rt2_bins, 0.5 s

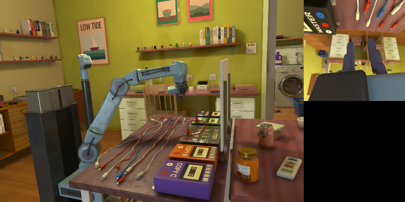R 545 273 154, -2 42 -91, -95 -28 -11, 23. Base. Camera 853 -972 392, -37 91 -19, 93 36 -7

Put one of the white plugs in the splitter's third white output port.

0 127 144 79 190 158 111 174 128 128 128
